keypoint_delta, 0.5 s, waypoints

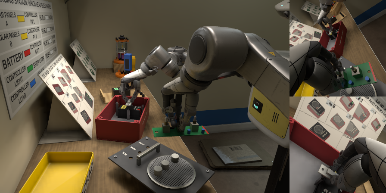R -64 349 862, -9 100 2, -98 -9 16, 7, tips 16 37 134, 26 60 135, 7 62 136, -11 47 60. L 94 257 469, 0 100 0, 40 0 -92, 8, tips 17 -38 133, 26 -65 135, 7 -61 134, -11 -46 60. Base. Camera 1271, 1 36 93, 100 -2 0

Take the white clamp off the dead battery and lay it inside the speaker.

R484518413496500501510501498t501513497i498493498m499491496r500499500 L500500499496500509503500493t495484494i497516494m500501499r500500500 B500501500
